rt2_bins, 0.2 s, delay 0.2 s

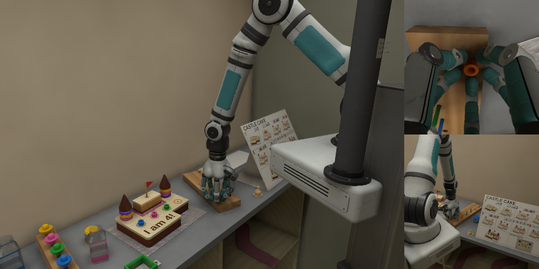R 389 262 903, 0 0 -100, 73 69 0, 28, tips 0 -22 147, 21 -7 146, 13 18 147, -13 18 146, -21 -7 146. Camera -439 674 1441, 87 -37 -31, -40 -92 -1

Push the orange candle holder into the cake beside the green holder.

0 128 128 128 128 128 128 232 128 130 128 126 129 128 127 127 128 129 127 128 129 128 128
